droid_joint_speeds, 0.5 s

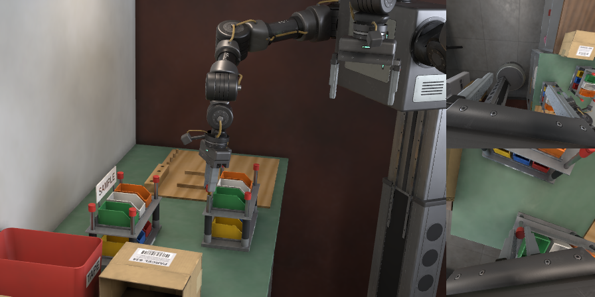R joints 83 2 -112 70 -65 -5 -22, 573 -54 187, 10 0 -99, 3 -100 0, 18. L joints 152 49 -133 125 -76 35 -156, 400 370 545, 0 0 -100, 76 -65 0, 110. Torso joints 915. Base. Camera 1140 1410 840, -36 -87 -33, -93 37 4

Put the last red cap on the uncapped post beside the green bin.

[-0.01, 0.01, 0.00, -0.01, 0.02, 0.01, -0.02, 1.00, 0.00, 0.00, 0.00, 0.00, 0.00, 0.00, 0.00, 0.00, 0.000, 0.000, 0.000, 0.000]
